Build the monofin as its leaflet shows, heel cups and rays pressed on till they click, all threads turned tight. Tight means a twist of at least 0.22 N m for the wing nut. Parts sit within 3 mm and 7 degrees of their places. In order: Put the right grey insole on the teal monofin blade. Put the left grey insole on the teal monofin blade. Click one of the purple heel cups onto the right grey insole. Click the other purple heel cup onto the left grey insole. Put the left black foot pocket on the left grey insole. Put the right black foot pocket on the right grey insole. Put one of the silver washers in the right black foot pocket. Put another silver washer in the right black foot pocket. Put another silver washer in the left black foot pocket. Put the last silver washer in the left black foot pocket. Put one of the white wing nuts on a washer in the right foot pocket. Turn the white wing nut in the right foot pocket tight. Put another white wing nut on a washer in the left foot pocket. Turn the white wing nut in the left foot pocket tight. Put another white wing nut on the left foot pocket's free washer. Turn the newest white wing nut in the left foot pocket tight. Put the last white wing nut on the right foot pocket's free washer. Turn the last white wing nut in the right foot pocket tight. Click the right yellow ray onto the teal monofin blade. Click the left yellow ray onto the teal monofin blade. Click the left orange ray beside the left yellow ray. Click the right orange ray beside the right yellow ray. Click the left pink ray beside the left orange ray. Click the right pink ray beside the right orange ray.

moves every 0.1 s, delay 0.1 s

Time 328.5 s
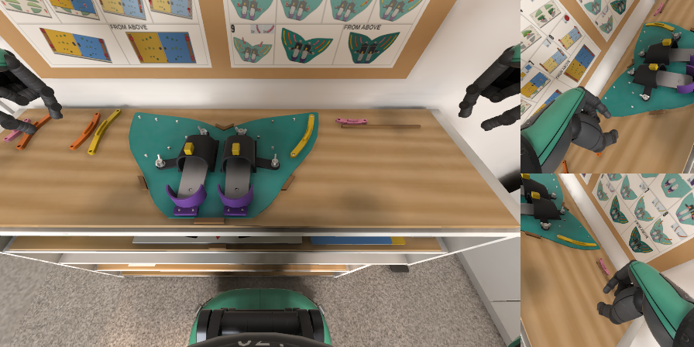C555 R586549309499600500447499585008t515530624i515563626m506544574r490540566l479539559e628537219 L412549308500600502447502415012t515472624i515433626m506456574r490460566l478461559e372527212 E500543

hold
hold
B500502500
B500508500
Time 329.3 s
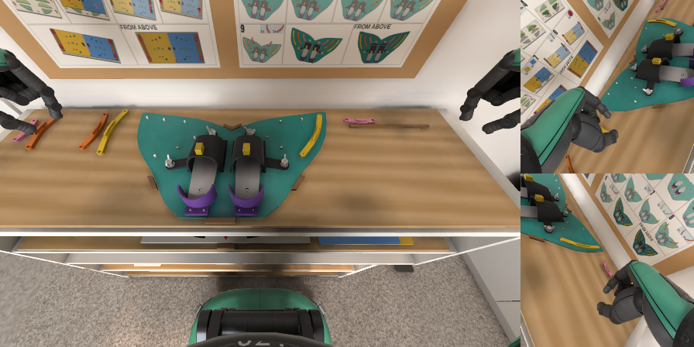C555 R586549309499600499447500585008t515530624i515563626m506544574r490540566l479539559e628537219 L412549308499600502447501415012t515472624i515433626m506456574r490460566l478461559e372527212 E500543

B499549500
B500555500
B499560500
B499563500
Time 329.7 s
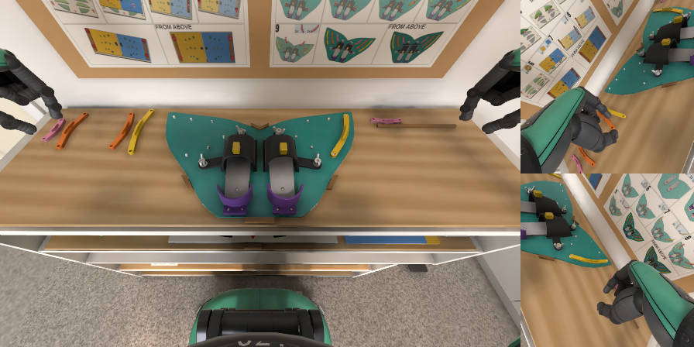C555 R586549309499600500447500585008t515530624i515563626m506544574r490540566l479539559e628537219 L412549308499600502447501415012t515472624i515433626m506456574r490460566l478461559e372527212 E500543

B499564499
B500565499
B499564500
B499561500
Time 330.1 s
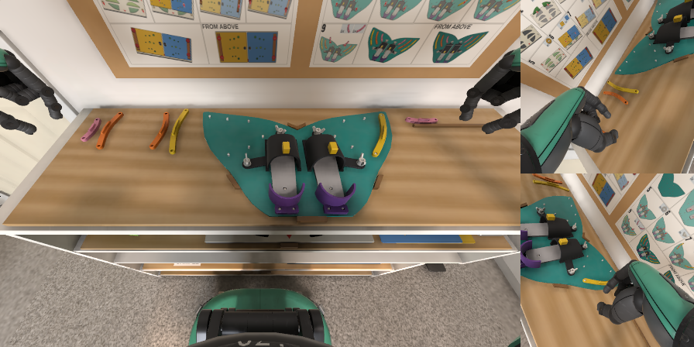C555 R586549309499600500447500585008t515530624i515563626m506544574r490540566l479539559e628537219 L412549308500600502447502415012t515472624i515433626m506456574r490460566l478461559e372527212 E500543

B499557500
B500553500
B499546500
B499539500
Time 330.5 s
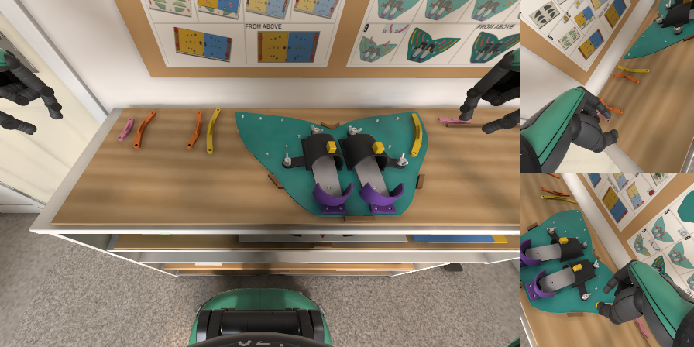C555 R586549309500600500447500585008t515530624i515563626m506544574r490540566l479539559e629537219 L412549308500600502447502415012t515472624i515433626m506456574r490460566l478461559e373527212 E500543

B499531500
B500522500
B500512500
hold
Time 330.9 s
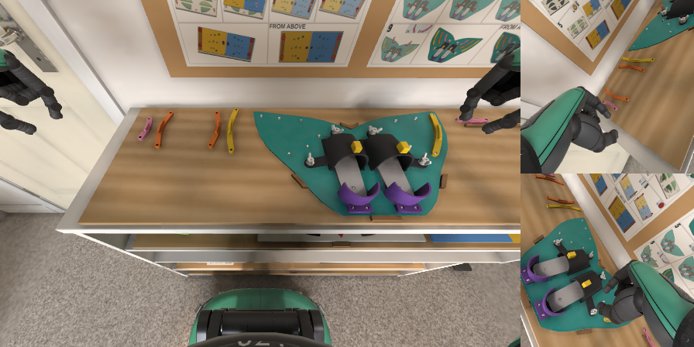C555 R586549309500600500447500585008t515530624i515563626m506544574r490540566l479539559e629537219 L412550308500600502447502415012t515472624i515433626m506456574r490460566l478461559e373527212 E500543

hold
hold
hold
hold
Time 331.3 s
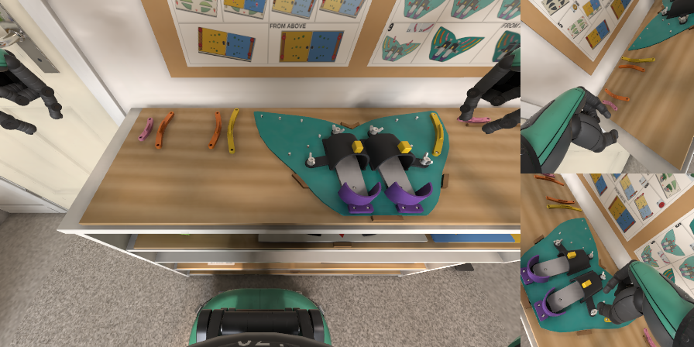C555 R586549309499600500447500585008t515530624i515563626m506544574r490540566l479539559e628537219 L412549308500600502447502415012t515472624i515433626m506456574r490460566l478461559e372527212 E500543

hold
hold
hold
L510503506500504500500t500496500i500506500
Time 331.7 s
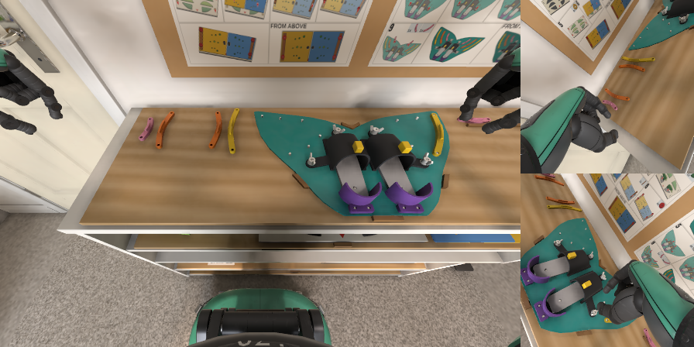C555 R586549309499600500447500585008t515530624i515563626m506544574r490540566l479539559e628537219 L412549308500600502447502415012t515472624i515433626m506456574r490460566l478461559e372527212 E500543

L521506512500509500500
L534510520500514500500t499496500i500507500
L542512525500518500500t499496500
L546514527500520499500t500499500i501503499
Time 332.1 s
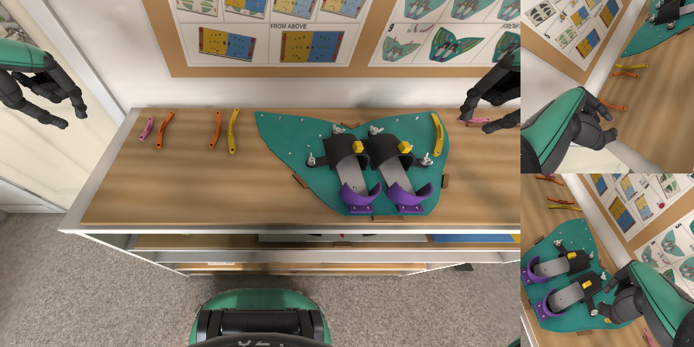C555 R586549309499600500447500585008t515530624i515563626m506544574r490540566l479539559e628537219 L424553316500600502433501426004t515468624i516440626m506456574r490460566l478461559e372528226 E500543

L546514527501520499500t501494498i502508497m500500499r500500499l501499499
L546514526501519499500t501500500i500501500m500501500r500500501l501500500
L546514526501519500500t500494499i500505499m500500499r500500499
L546514527501520500500t501490497i501508497m500500497r500500497l500500498e520507551
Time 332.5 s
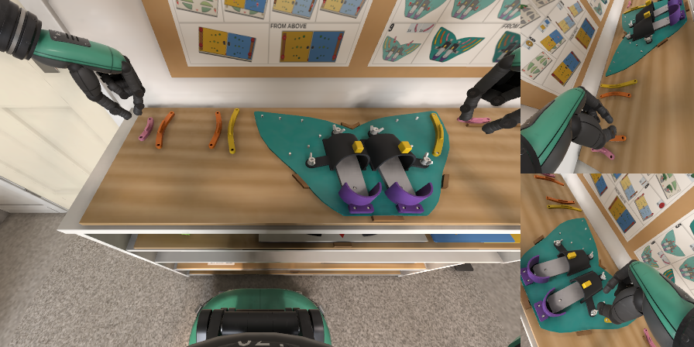C555 R586549309500600500447500585008t515530624i515563626m506544574r490540566l479539559e629537219 L443559327501600502415502447000t516465624i516444625m506457574r490460566l479461559e376531248 E500543

L547514527501520499500t499500501i499497501m500500501r499500500l500500501
L547513527501519499500m500500501r500500501l500500501
L546514526500519499500i499493502
L544517526500519500500
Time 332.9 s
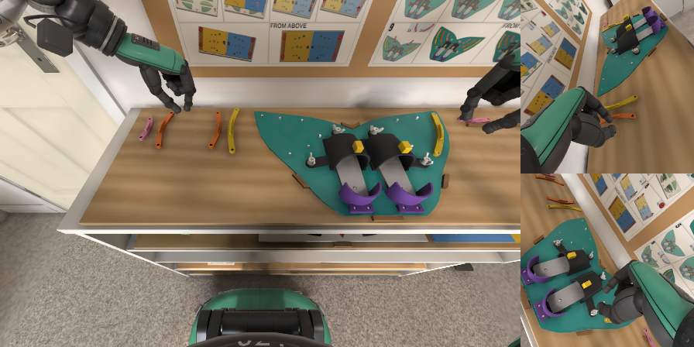C555 R586549309500600500447500585008t515530624i515563626m506544574r490540566l479539559e628537219 L462564338502600501404502473000t515465624i516442626m506456574r490460566l479461559e388534268 E500543

L543521525501519499500t500501500
L536527521501517499500e537509531
L528531516501514500500
L516530510501508500500
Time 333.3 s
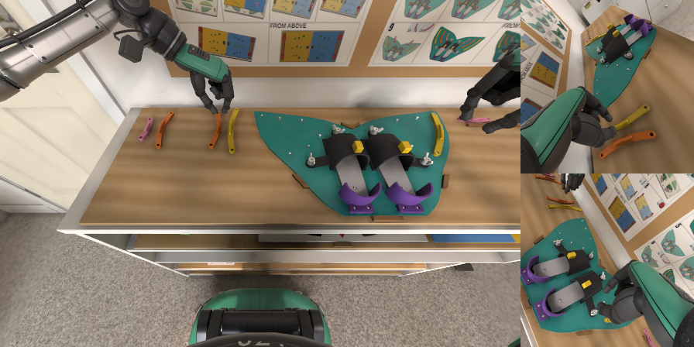C555 R586549309499600500447500585008t515530624i515563626m506544574r490540566l479539559e628537219 L477575347503600500400503497001t515465625i516441626m506456574r490460566l479461560e403539282 E500543

L508526504
L501515501
hold
L499500500
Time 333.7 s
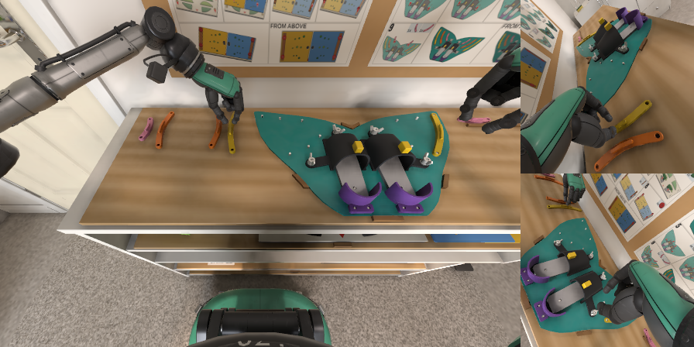C555 R586549309499600500447500585008t515530624i515563626m506544574r490540566l479539559e629537219 L480582348503600501400503499001t515465625i516441626m506456574r490460566l479461560e406542283 E500543

hold
L500500500
L499501502
L498503503
L498505502
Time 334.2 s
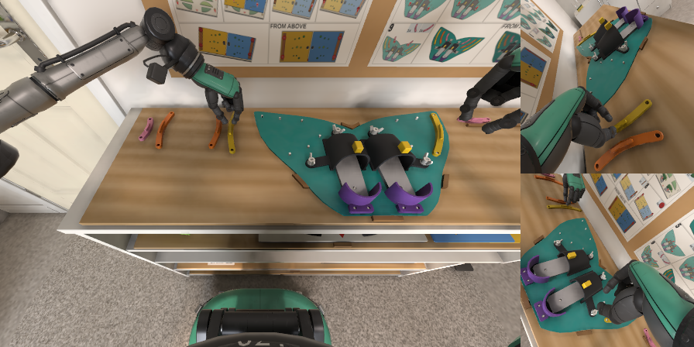C555 R586549309499600500447500585008t515530624i515563626m506544574r490540566l479539559e628537219 L479582349503600501400503499001t515465625i516441626m506456574r490460566l479461560e406542283 E500543

L499505500
L500505500
L500506500
L500506499
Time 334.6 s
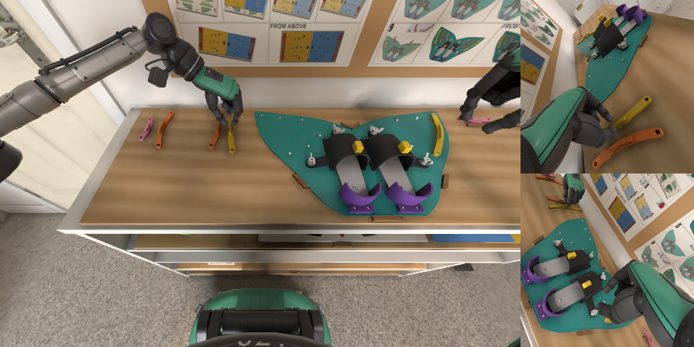C555 R586549309499600500447500585008t515530624i515563626m506544574r490540566l479539559e628537219 L479585349503600501400503499001t515465625i516441626m506456574r490460566l479461560e406543283 E500543

L500506499
L499506500
L500506500
L500504500
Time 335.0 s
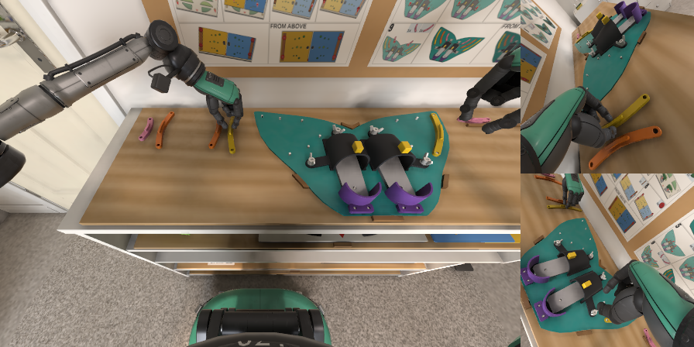C555 R586549309499600500447500585008t515530624i515563626m506544574r490540566l479539559e628537219 L479587349503600501400503499002t515465625i516441626m506456574r490460566l479461560e406544283 E500543

L499499500
L499499500
hold
hold
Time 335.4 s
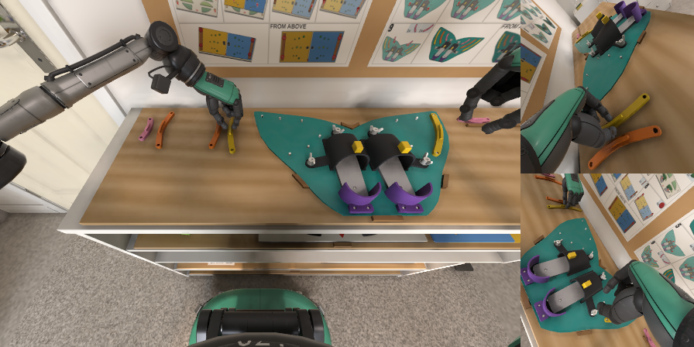C555 R586549309499600500447500585008t515530624i515563626m506544574r490540566l479539559e628537219 L479587349503600501400503499002t515466625i516441626m506456574r490460566l479461560e406544283 E500543

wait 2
Lt501495500
Lt501494500
Lt500494500
Lt500497499i500504499
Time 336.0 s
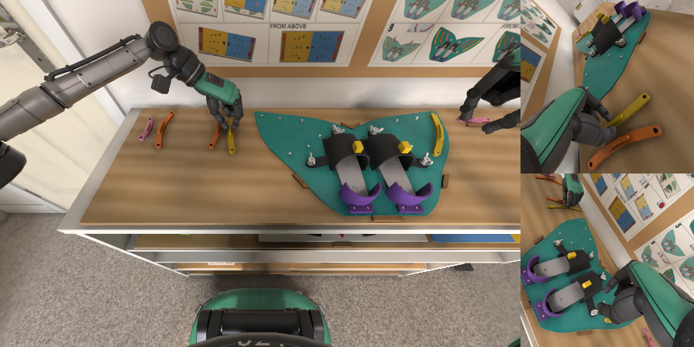C555 R586549309499600500447500585008t515530624i515563626m506544574r490540566l479539559e628537219 L479587349503600501400503499000t515463625i516441626m506456574r490460566l479461560e406544283 E500543

Lt500494497i501509497m500500498r500500498l500499498
Lt501493497i501508498m500500497r500500497l500500497
Lt501492498i501509498m500500497
Lt501492498i501508498m500500497r500500497l500500498
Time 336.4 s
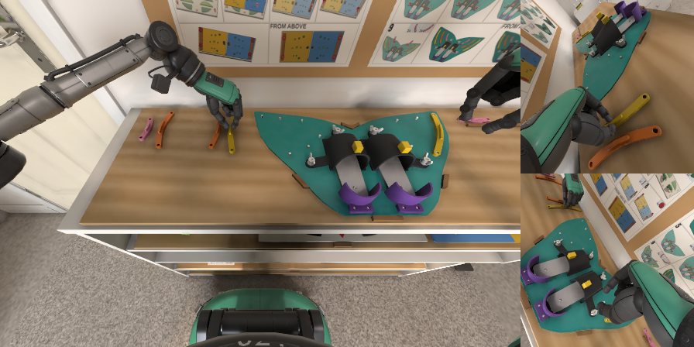C555 R586549309499600500447500585008t515530624i515563626m506544574r490540566l479539559e628537219 L479587349503600501400503499000t515461624i516444625m506456572r490460563l479461557e406544283 E500543

Lt501491497i502509497m500500497r500500497l501499498
Lt501490496i502511496m500500497l501499498
Lt501489496m500500497r500500497l501499498
L500498500
L499491500i502511496m500500497r500499497l500500498
